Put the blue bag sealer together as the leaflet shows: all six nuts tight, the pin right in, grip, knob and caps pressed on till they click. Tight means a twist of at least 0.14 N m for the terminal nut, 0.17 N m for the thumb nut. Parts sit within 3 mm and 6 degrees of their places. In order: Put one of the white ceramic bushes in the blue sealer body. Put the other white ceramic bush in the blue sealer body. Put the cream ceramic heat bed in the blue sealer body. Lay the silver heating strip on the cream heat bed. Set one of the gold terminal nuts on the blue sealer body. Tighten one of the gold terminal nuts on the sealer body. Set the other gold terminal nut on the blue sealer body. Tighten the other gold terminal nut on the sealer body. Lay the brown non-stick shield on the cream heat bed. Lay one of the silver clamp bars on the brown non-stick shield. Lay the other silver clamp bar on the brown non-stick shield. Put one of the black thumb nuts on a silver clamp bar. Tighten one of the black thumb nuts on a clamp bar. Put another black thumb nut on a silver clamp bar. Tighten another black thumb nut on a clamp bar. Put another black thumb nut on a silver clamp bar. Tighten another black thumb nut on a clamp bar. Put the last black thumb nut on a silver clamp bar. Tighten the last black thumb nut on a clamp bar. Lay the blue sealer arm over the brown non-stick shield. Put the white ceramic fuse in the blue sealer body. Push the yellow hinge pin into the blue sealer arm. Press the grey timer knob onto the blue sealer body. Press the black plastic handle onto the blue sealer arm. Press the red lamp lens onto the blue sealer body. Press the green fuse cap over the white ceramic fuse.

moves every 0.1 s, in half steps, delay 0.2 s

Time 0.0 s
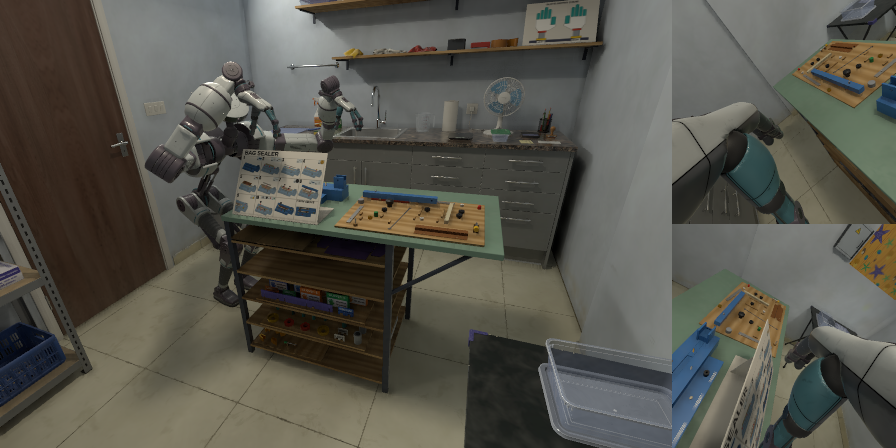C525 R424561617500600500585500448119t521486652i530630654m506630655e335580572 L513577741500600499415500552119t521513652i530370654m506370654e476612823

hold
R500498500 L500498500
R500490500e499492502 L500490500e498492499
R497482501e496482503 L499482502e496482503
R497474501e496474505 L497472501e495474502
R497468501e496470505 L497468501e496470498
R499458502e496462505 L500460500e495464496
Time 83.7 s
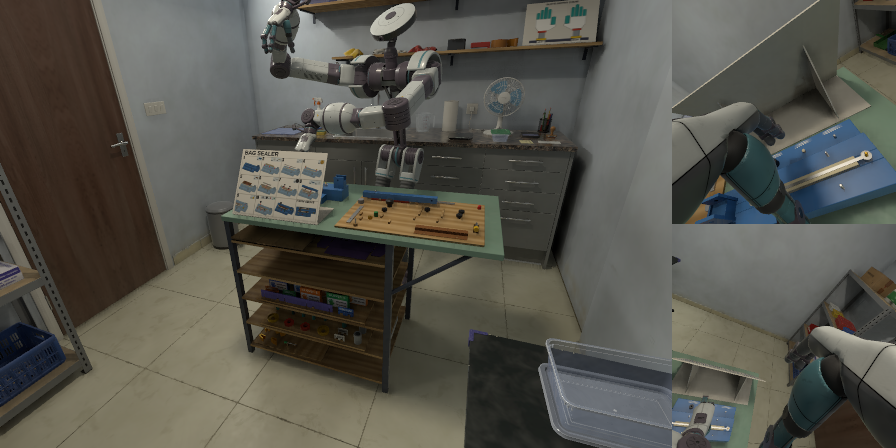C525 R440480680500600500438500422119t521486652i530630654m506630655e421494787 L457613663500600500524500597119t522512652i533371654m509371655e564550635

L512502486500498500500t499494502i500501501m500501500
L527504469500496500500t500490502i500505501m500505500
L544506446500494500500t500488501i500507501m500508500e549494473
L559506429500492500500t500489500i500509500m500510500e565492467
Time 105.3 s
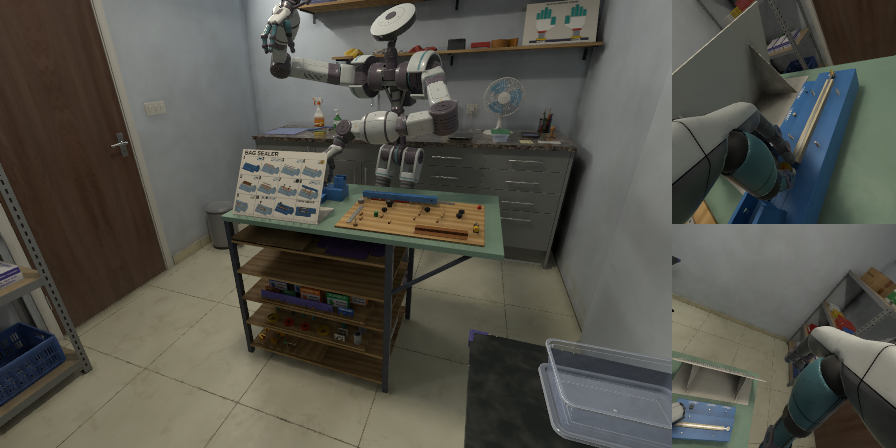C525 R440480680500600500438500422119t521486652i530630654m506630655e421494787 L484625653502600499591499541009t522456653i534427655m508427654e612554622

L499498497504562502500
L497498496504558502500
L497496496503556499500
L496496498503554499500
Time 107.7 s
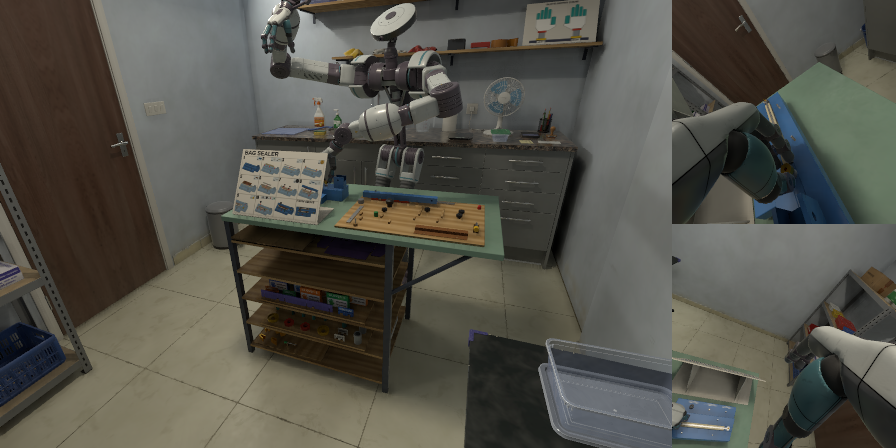C525 R440480680500600500438500422119t521486652i530630654m506630655e421494787 L483623653501600500594499467016t522461653i534424655m508424654e611536617

L502500501499438502500m501499500
L502502501497430501500t499500500
L500502500497422501500
L500502500497412501500e470560521
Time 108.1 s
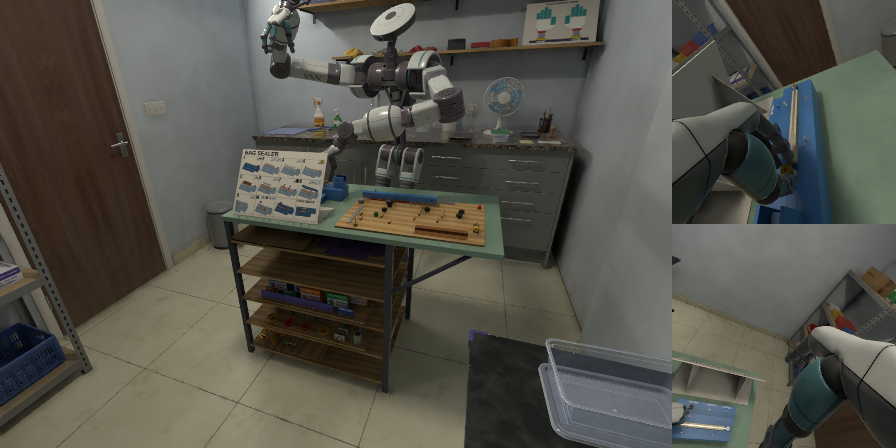C525 R440480680500600500438500422119t521486652i530630654m506630655e421494787 L484623653501600501599499511019t522462653i534422655m509423654e615541618

L500504500498404499500
L499504502496398498500e423560529
L500506504496396498500
L498504504495402497500e406556541
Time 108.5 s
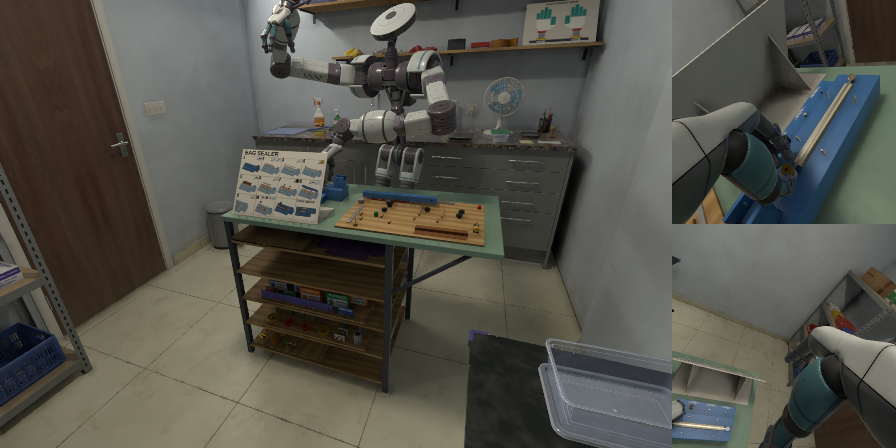C525 R440480680500600500438500422119t521486652i530630654m506630655e421494787 L484623653500600502572499570019t521462653i534422655m509422654e610554622

L497504501495414496500
L499504502495440496500
L504506502497472496500
L503502499497492496500
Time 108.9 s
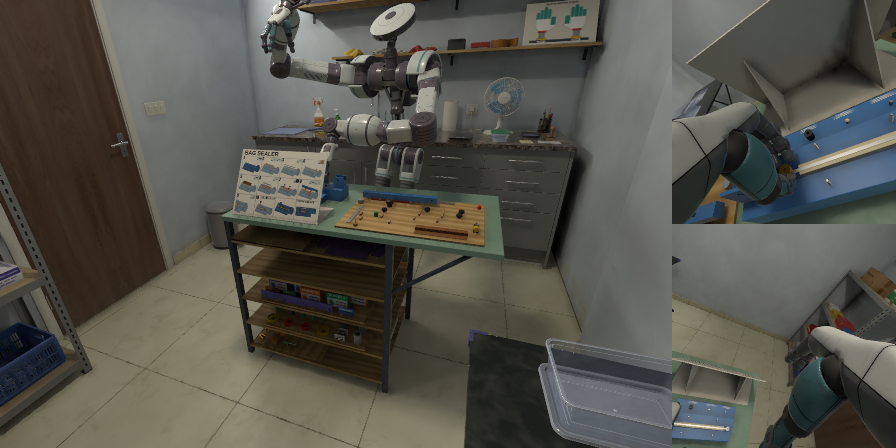C525 R440480680500600500438500422119t521486652i530630654m506630655e421494787 L483624653499600501513499599019t521462653i534422655m509422654e593566630

hold
hold
Lt500496500i500504500m500503500
Lt500495500i500506500m500504500
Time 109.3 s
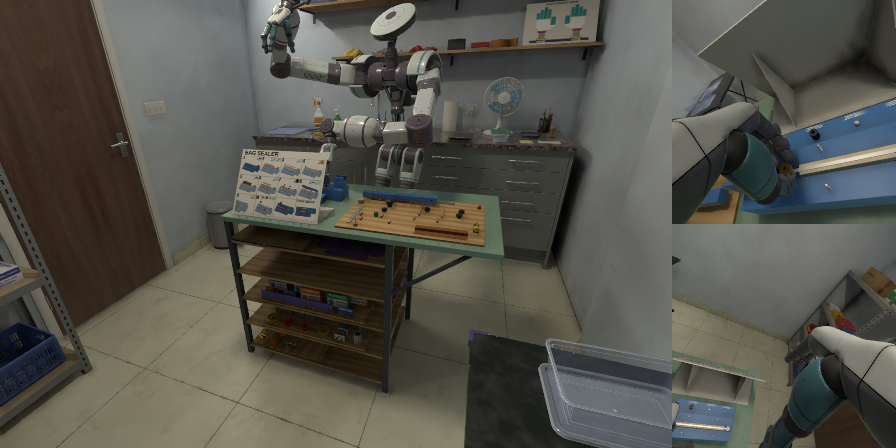C525 R440480680500600500438500422119t521486652i530630654m506630655e421494787 L483624653500600500506500600019t521462653i534422655m509422654e589569633

Lt500495500i500506500m500504500
Lt500498500i500506499m500499500
Lt501496499i499503499m500501500
Lt501490497i498504498m500504498
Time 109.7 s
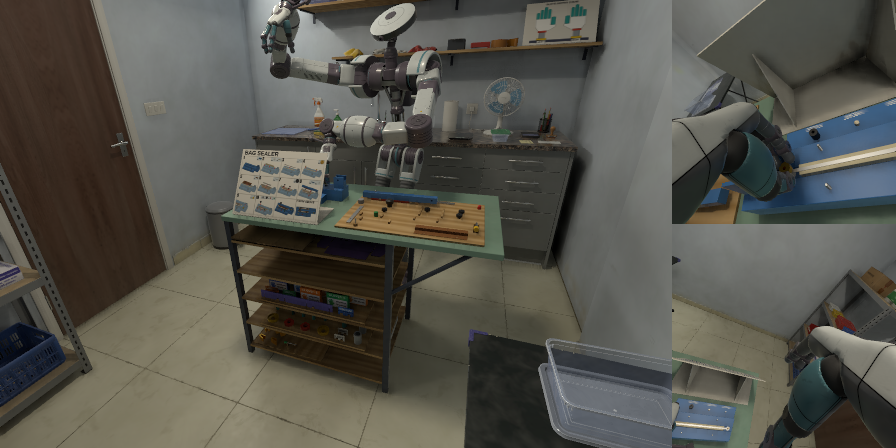C525 R440480680500600500438500422119t521486652i530630654m506630655e421494787 L483624653500600500506500600012t521459654i534427655m509425654e589569633

Li498504498
Lt501493498m500503499
L501500498500508500500t501492497i499506498e506488492
L501500498500522500500
L501500498500544500500t501491497
L504498497502568501500t501490497m499504498e563460466
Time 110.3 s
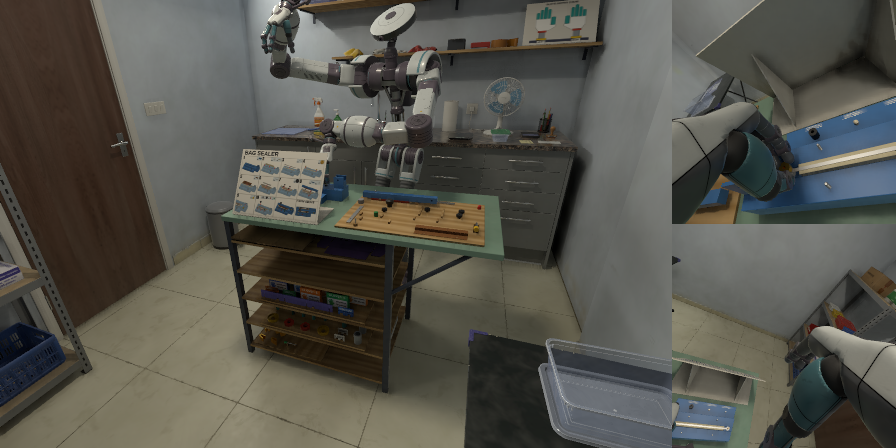C525 R440480680500600500438500422119t521486652i530630654m506630655e421494787 L483625653500600500508500600011t521457653i533427655m509426654e590568632

L504498497502586501500t501488497i499507498
L502498496502600501500t501487496e590444462
L502498496502602501500
L503496495504594502500e569442474
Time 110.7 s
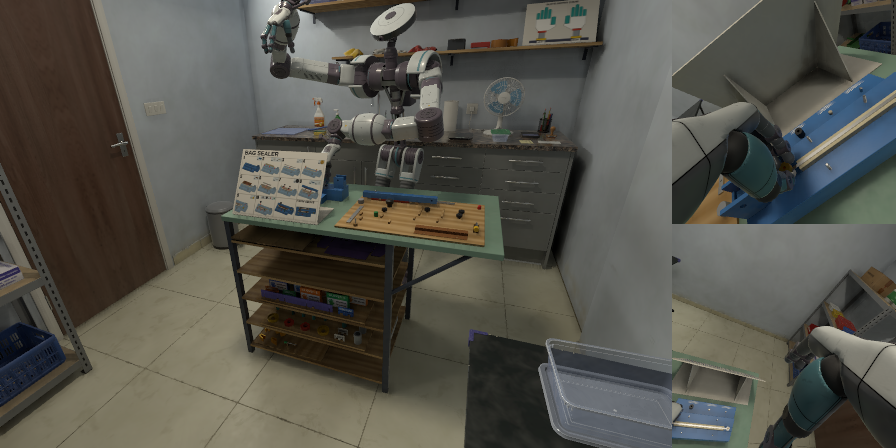C525 R440480680500600500438500422119t521486652i530630654m506630655e421494787 L483625653501600499551500586010t522457653i534427655m509427653e601560626

L501498494504582502500
L500498496504574502500
L500498496504566502500t499488497
L498498495504560500500e500446487
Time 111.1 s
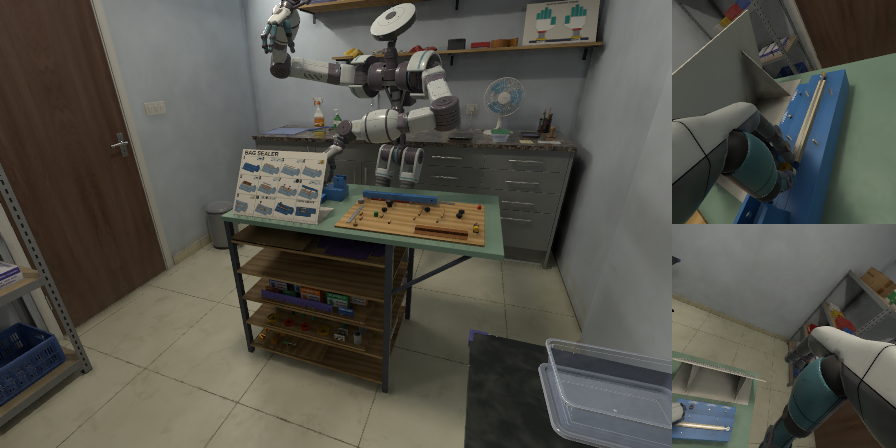C525 R440480680500600500438500422119t521486652i530630654m506630655e421494787 L484625653501600498594499533009t522456652i534427655m508426653e613549620

L498498495504556500500
L497498496502554501500
L498498499502554501500
L498498499502554501500
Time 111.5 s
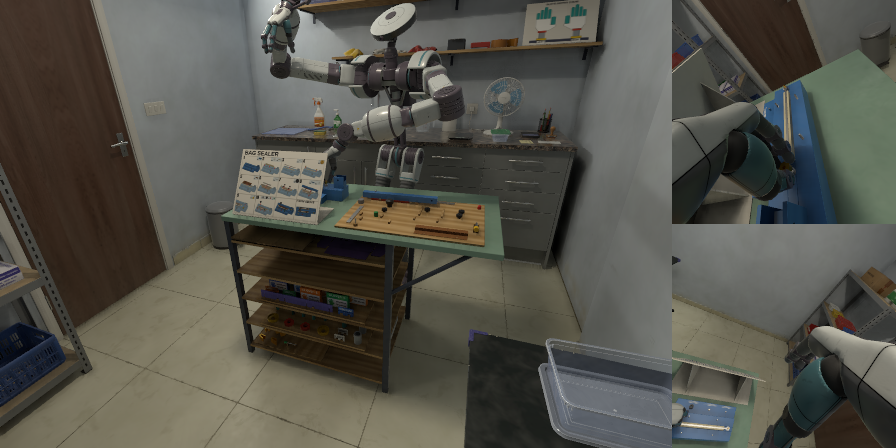C525 R440480680500600500438500422119t521486652i530630654m506630655e421494787 L484624653501600499599499488009t522456653i534427655m508426653e614538618

L498498499503556499500
L497498501503560499500
L497498501501564498500
L497500501501566498500
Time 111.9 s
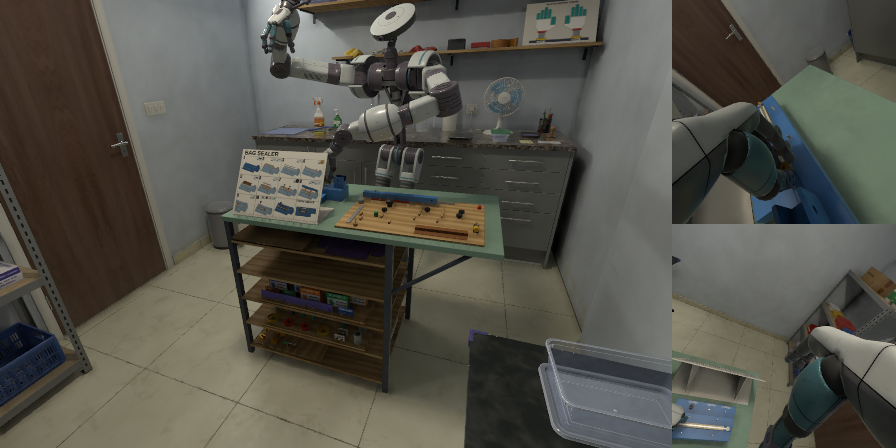C525 R440480680500600500438500422119t521486652i530630654m506630655e421494787 L484624653500600499587500450009t522456653i534427655m508426654e610536617

L497500501503554499500e457518510
L497500501503528499500
hold
hold
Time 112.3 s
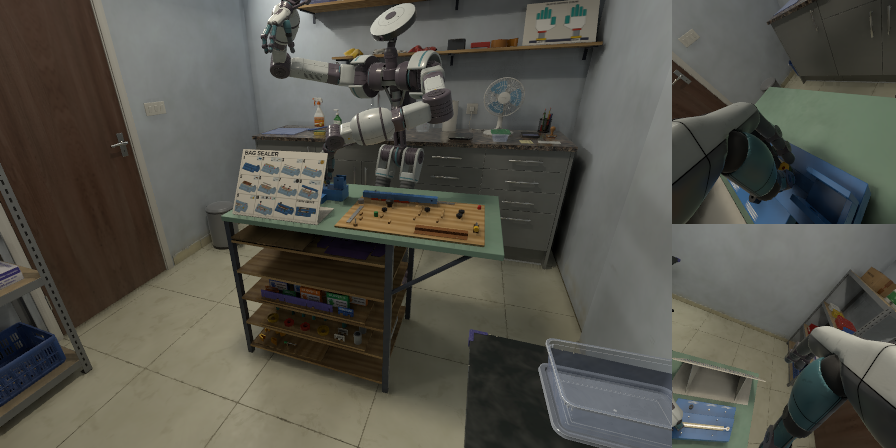C525 R440480680500600500438500422119t521486652i530630654m506630655e421494787 L484624652500600500557500418009t522456653i534428655m508426654e603542620

hold
L499498502498482499500t499494498i499503499m500502499
L499496502498464499500t500499500i500501500m500501500
L499494502500450500500t501500500i500499500m500499500e534474490
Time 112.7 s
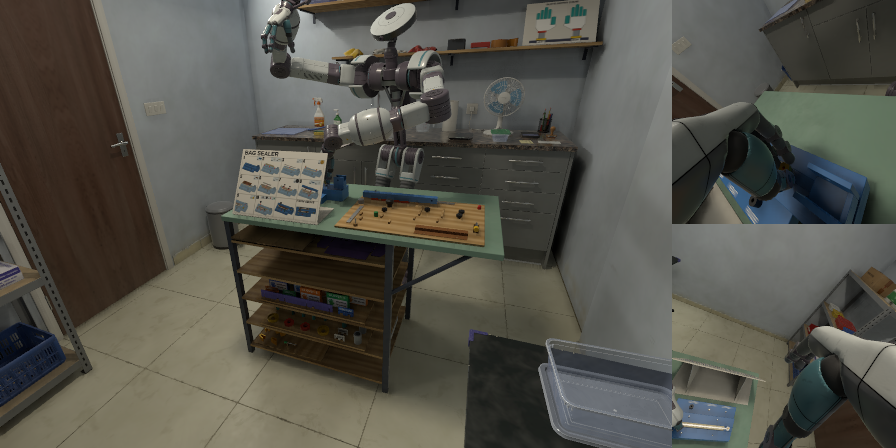C525 R440480680500600500438500422119t521486652i530630654m506630655e421494787 L484624652500600500554500416009t522456653i534428655m508426654e602542620

L499494502499440502500t501500500e529450487
L499496502499440502500t501500500i500499500m500499500
L500498500499448502500i500499500m500498500e517454493
L500502500499452502500t500502499i500497500m500497500e505454494
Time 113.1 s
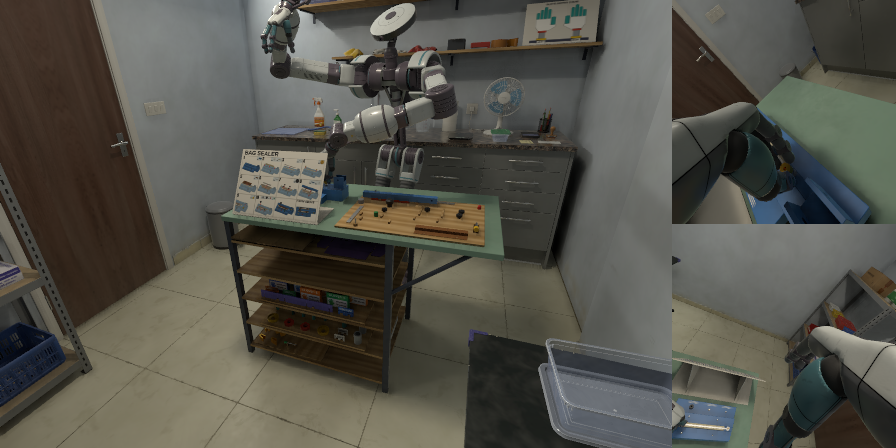C525 R440480680500600500438500422119t521486652i530630654m506630655e421494787 L484624653501600499579499439013t521459654i534427655m508425654e607536618

L500498500499452502500i500496500m500499500
L502500501501452503500
L503502499499448502500t500502500e518526500
L501500498500440500500
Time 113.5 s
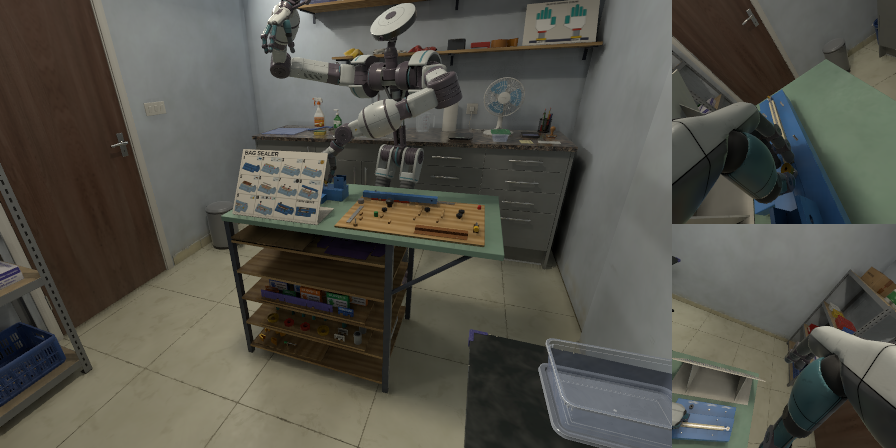C525 R440480680500600500438500422119t521486652i530630654m506630655e421494787 L483623653501600500596499473016t521460653i534424655m508423654e609527617

L500498500499432502500m501499501
L500500500497424501500e498564513
L499500502497414501500
L496500503497404501500e450560520
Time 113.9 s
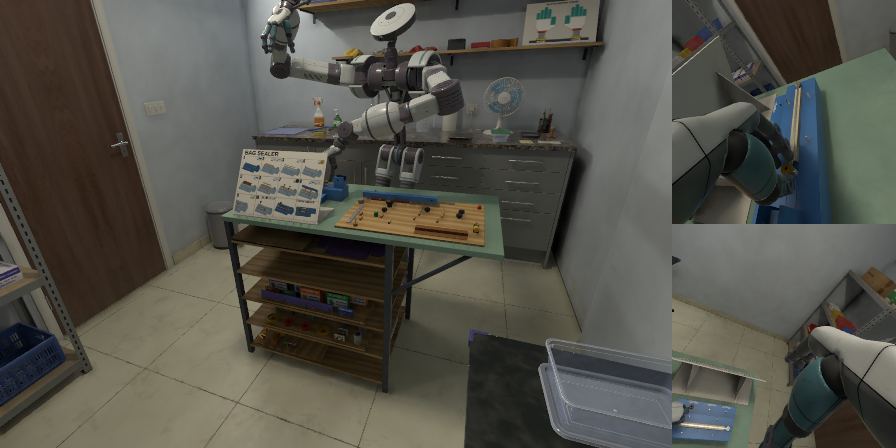C525 R440480680500600500438500422119t521486652i530630654m506630655e421494787 L484624653501600501599499516019t521462653i534422655m509423654e612535617

L501506503496398498500
L499504502496394498500e409556531
L499504502496400498500
L497504501495412496500e413548537
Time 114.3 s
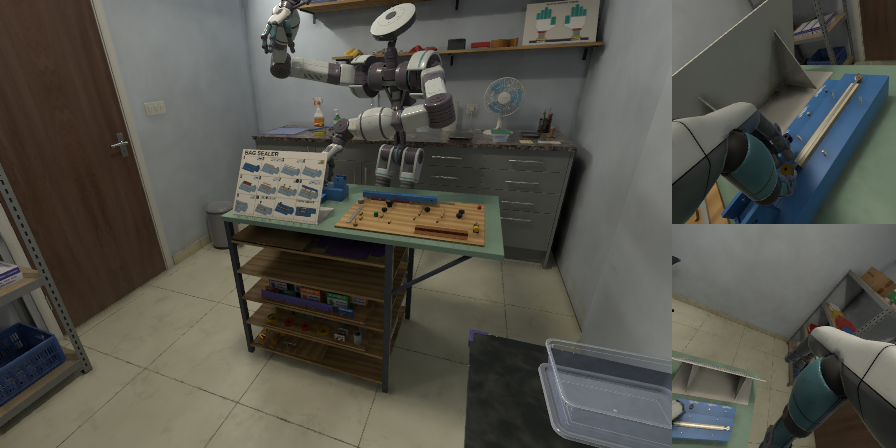C525 R440480680500600500438500422119t521486652i530630654m506630655e421494787 L484624653499600501567499574019t521462653i534422655m509422655e604548621

L501506503498434495500
L501502503497468496500
L502500501497492496500
hold
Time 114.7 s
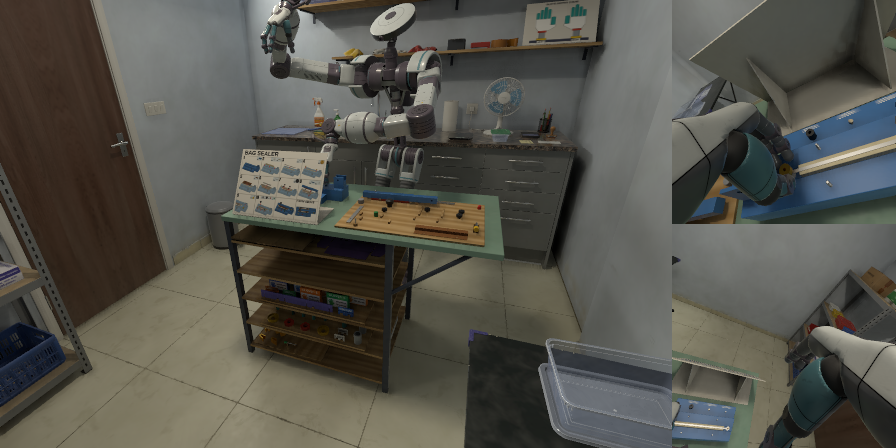C525 R440480680500600500438500422119t521486652i530630654m506630655e421494787 L483624653499600501507499600019t521462653i534422655m509422655e588559629

L502502501
hold
hold
L500502500
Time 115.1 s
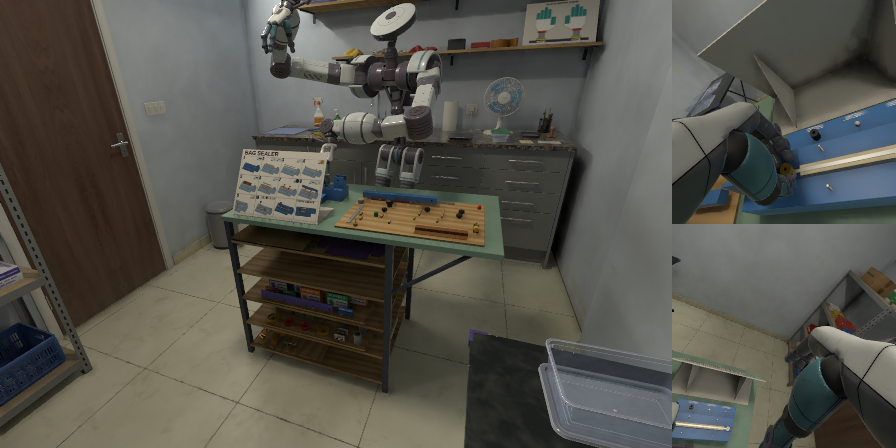C525 R440480680500600500438500422119t521486652i530630654m506630655e421494787 L484624653500600500506500600019t521462653i534422655m509422655e587559629

L500502500
hold
hold
hold
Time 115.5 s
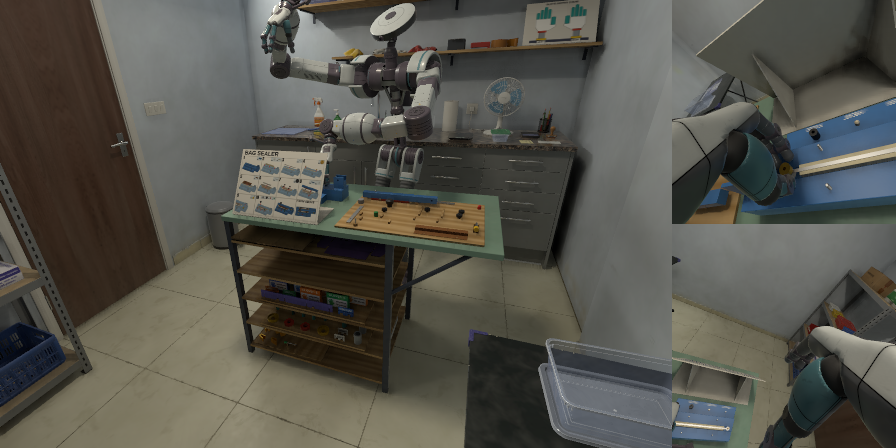C525 R440480680500600500438500422119t521486652i530630654m506630655e421494787 L483625653500600500506500600019t521462653i534422655m509422655e587559629

Li499502500m500502500
Lt500496501i499506500m500505500
Lm500506500
Lt500496500i500506500m500506500
Lt500498499i500502499m500501499
Lt501493498i500504498m499502498
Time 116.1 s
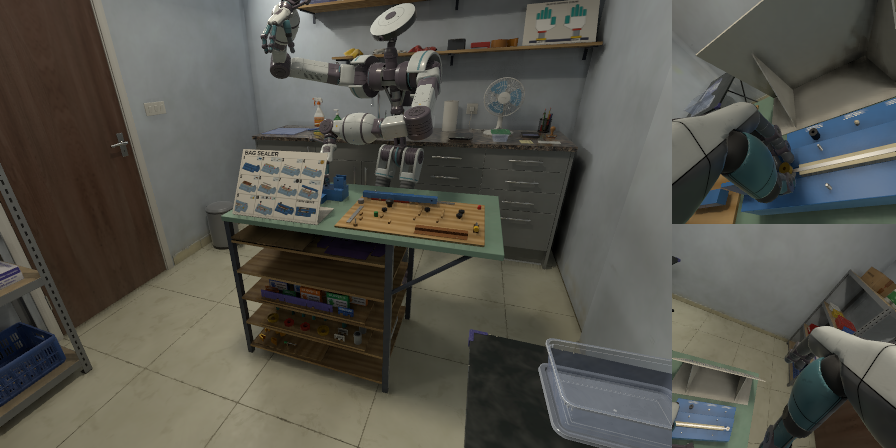C525 R440480680500600500438500422119t521486652i530630654m506630655e421494787 L483625653500600500506500600013t521460654i533426655m509426655e587559629

Lt501488497i499506498m499505498
Lt501484495i499508497m499507497
hold
L499500502500512500500
L499500502500528500500t501486496i498507498
L502498501500548500500e540468477
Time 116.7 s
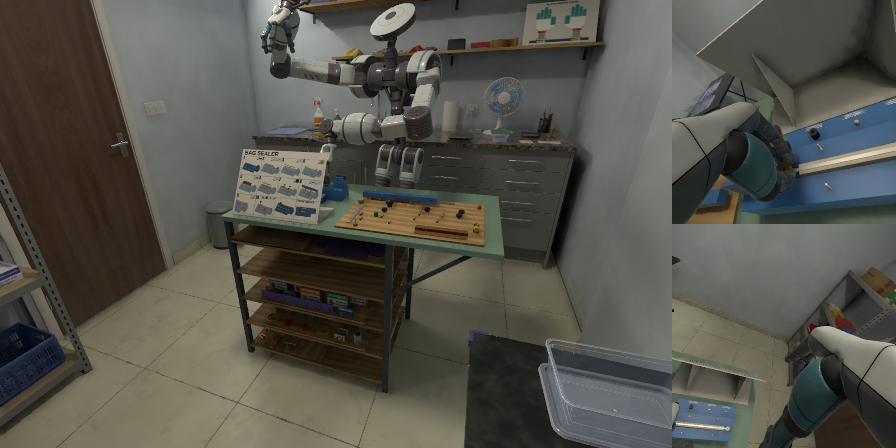C525 R440480680500600500438500422119t521486652i530630654m506630655e421494787 L483625653500600500506500600009t522458653i534429654m508428654e587559629

L502498501502568501500
L503498499502586501500e577450466
L501498498502596501500
L501498498502596501500e576446473
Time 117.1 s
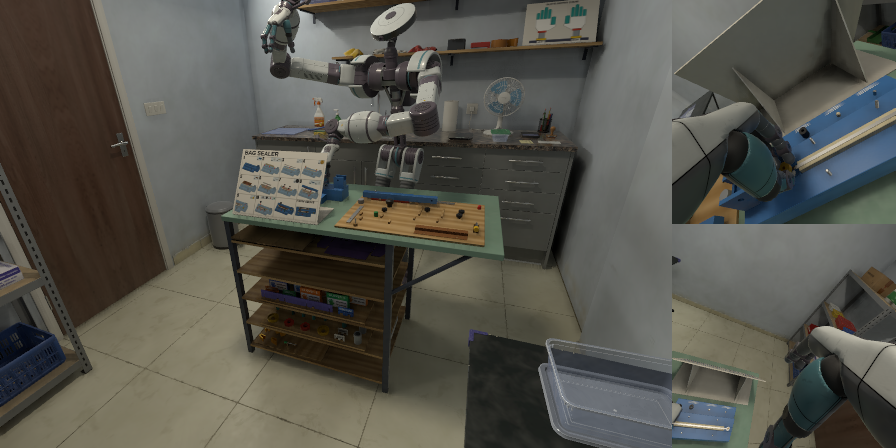C525 R440480680500600500438500422119t521486652i530630654m506630655e421494787 L483625653501600499539500592009t521457653i534428655m508428654e595554625

L502498496504590502500
L500498496504580502500
L499498497504568502500e525448486
L499498497504560500500
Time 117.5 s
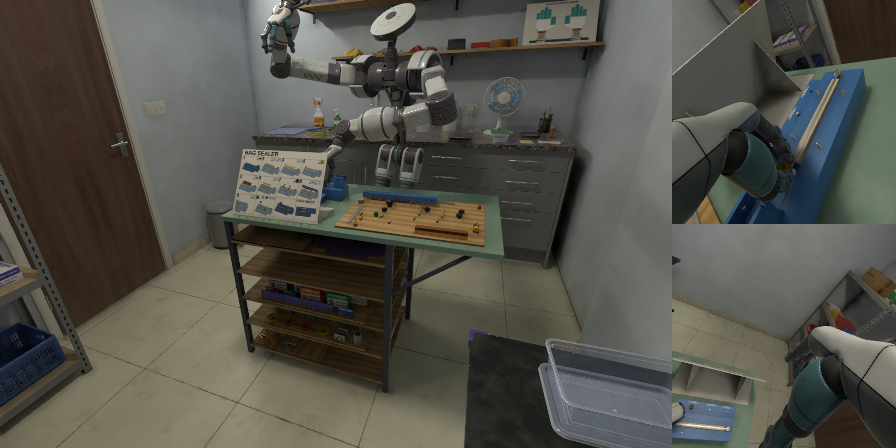C525 R440480680500600500438500422119t521486652i530630654m506630655e421494787 L484625653501600498589500546009t521457653i534428655m508428654e609543619

L499498497503554499500
L499498497503548499500
L501498498503546499500
L501498498503544499500
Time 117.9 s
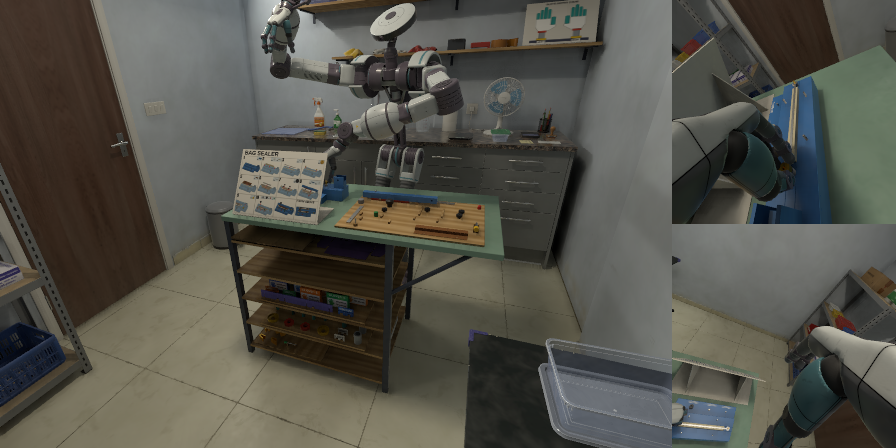C525 R440480680500600500438500422119t521486652i530630654m506630655e421494787 L484625653501600499600499497009t522457653i534428655m508428654e610530616

L498498499502544501500
L498498499502546501500
L500498500501548498500
L500498500501552498500
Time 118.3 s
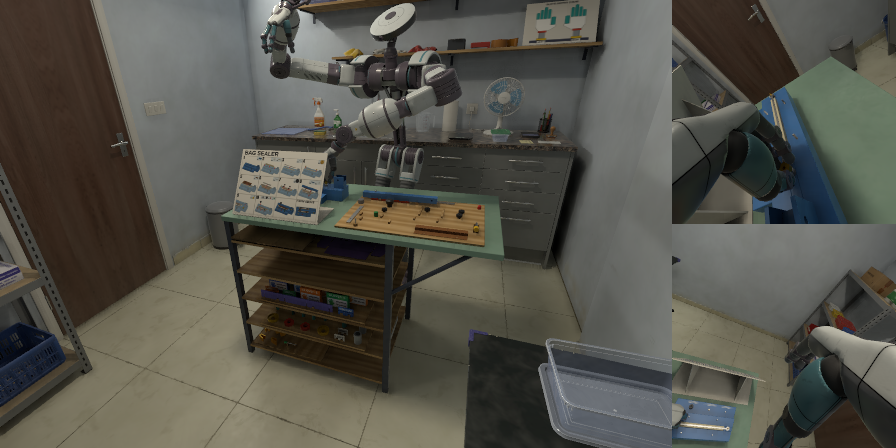C525 R440480680500600500438500422119t521486652i530630654m506630655e421494787 L484625653500600499595500469009t522457653i534428655m508428654e607524616

L499498502503558499500
L500498500503560499500
L500500500501560498500e461532512
L499500502501540498500
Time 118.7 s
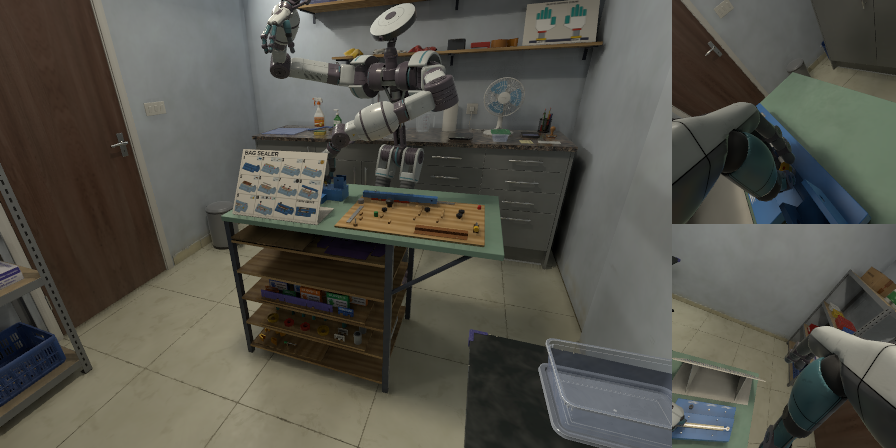C525 R440480680500600500438500422119t521486652i530630654m506630655e421494787 L484624653500600499576500435009t522457653i534428655m508428654e605531617

L499498502501516498500
hold
hold
hold
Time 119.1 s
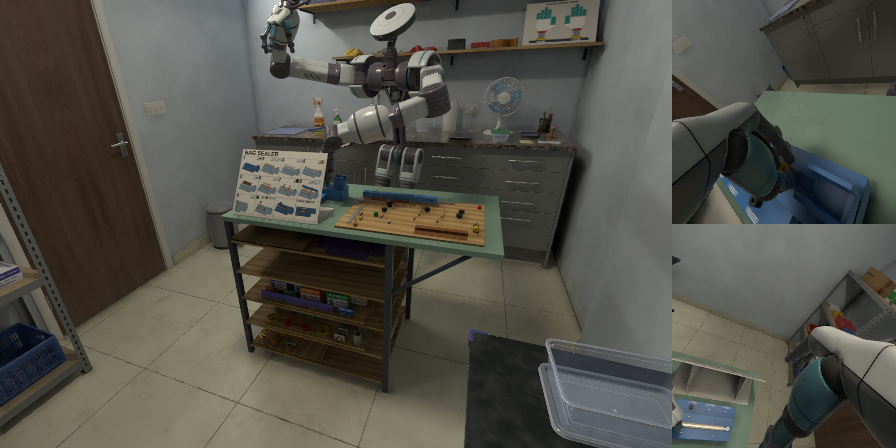C525 R440480680500600500438500422119t521486652i530630654m506630655e421494787 L484624653500600500554500416009t522457653i534428655m508428654e600536619

Lt500486496i498508497e505516503
Le513540506
Le515554510
Le514558512
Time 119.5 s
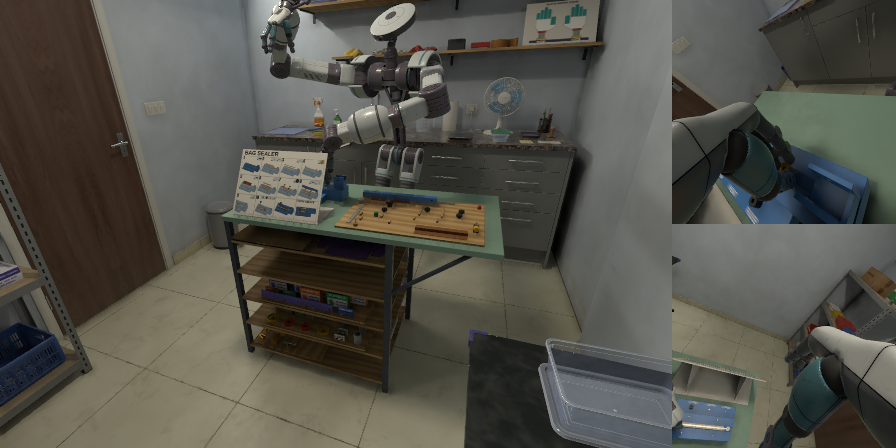C525 R440480680500600500438500422119t521486652i530630654m506630655e421494787 L483624653500600500554500416009t522458653i534428655m508428654e600537619

Le513558515
L499500502e510560516
Le509558518
Le508560520
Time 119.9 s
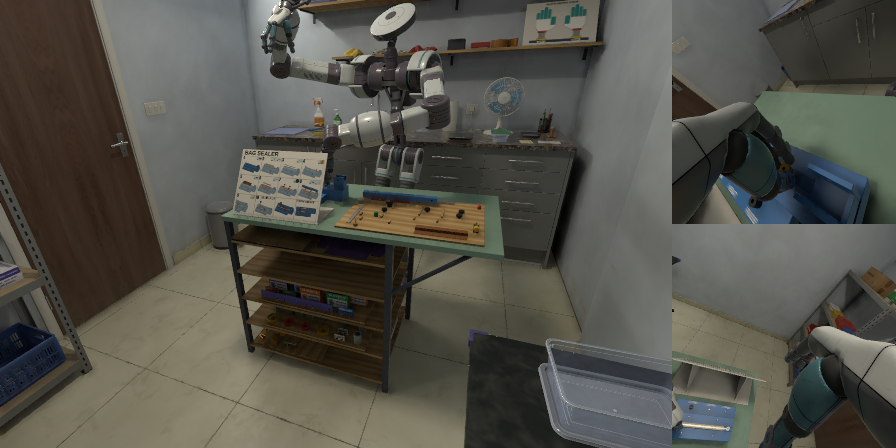C525 R440480680500600500438500422119t521486652i530630654m506630655e421494787 L484624653500600500554500416009t521458653i533429654m508428654e603549622

Le505558522
Le503560526
Le502558528
Le500544522
